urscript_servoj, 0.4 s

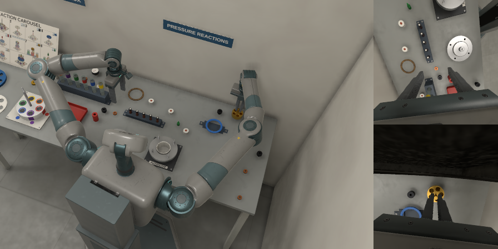R joints 99 20 -105 50 -76 86 -156, 796 -231 77, 0 -1 -100, 7 -100 1, 12. L joints 112 62 -89 122 109 -101 -24, 469 328 201, 0 0 -100, -100 -6 0, 80. Torso joints 584. Base. Camera -421 -423 1623, 52 21 -83, 46 -89 6
servoj([1.7249, 0.3573, -1.8389, 0.8724, -1.3273, 1.5039, -2.7231]) # right
rq_move(231) # right
servoj([1.9522, 1.0815, -1.5583, 2.1319, 1.9098, -1.7692, -0.4221]) # left
rq_move(96) # left
set_torso([0.584])
set_base([0.000, 0.000, 0.0000])

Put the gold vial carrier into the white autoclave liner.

servoj([1.8398, 0.4581, -1.8142, 1.2623, -1.3069, 1.5337, -2.4416]) # right
rq_move(255) # right
set_base([0.000, 0.000, -0.0001])
